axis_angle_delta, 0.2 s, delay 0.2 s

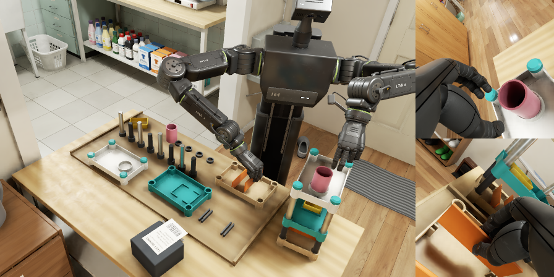R 433 -115 916, 6 13 -99, 43 89 15, 0, tips 13 33 104, 19 44 105, 5 43 105, -8 35 48, -18 35 43. L 607 84 1180, 0 0 -100, -97 26 0, 40, tips 13 -13 104, 20 -65 105, 5 -66 106, -9 -34 56, -18 -33 50. Base. Camera 1388 -205 1796, -79 -7 -61, -13 99 6

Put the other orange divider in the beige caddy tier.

right position: 0.0 0.1 -0.5; rotation: 0.88 0.16 0.44 4.0; thumb: 0.6 3.9 -2.7; index: -0.4 -1.9 -1.1; middle: -0.3 -2.3 -1.7; ring: 0.0 0.1 -0.1; little: 0.0 0.0 0.0
left position: 0.0 0.0 0.0; thumb: 0.0 0.1 0.0; index: 0.0 0.0 0.0; middle: 0.0 0.0 0.0; ring: 0.0 -0.1 -0.1; little: 0.0 0.0 0.0
